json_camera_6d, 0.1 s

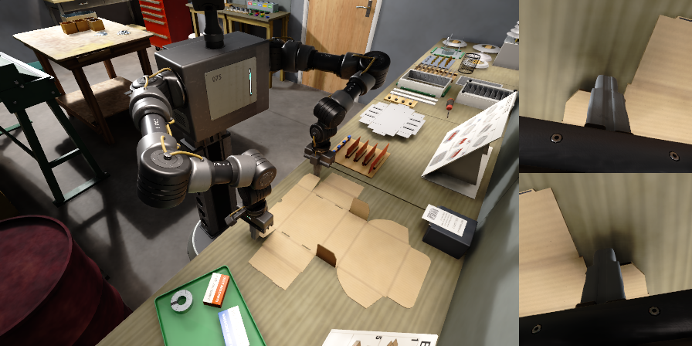R -15 201 894, 0 76 65, -77 -42 49, 0. L 232 1 1115, 3 74 68, 77 41 -48, 0. Base. Camera 776, -1 -75 -66
{"right": {"position": [-0.015, 0.201, 0.894], "rotation": [-0.641, 0.499, -0.583, -0.767, -0.419, 0.486], "gripper": 0.000}, "left": {"position": [0.232, 0.001, 1.115], "rotation": [0.635, -0.537, 0.555, 0.772, 0.413, -0.483], "gripper": 0.000}, "base": [0.000, 0.000, 0.000]}

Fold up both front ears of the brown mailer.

{"right": {"position": [-0.010, 0.197, 0.897], "rotation": [-0.640, 0.518, -0.567, -0.768, -0.418, 0.485], "gripper": 0.000}, "left": {"position": [0.228, 0.003, 1.109], "rotation": [0.635, -0.519, 0.572, 0.772, 0.414, -0.482], "gripper": 0.000}, "base": [0.000, 0.000, 0.000]}
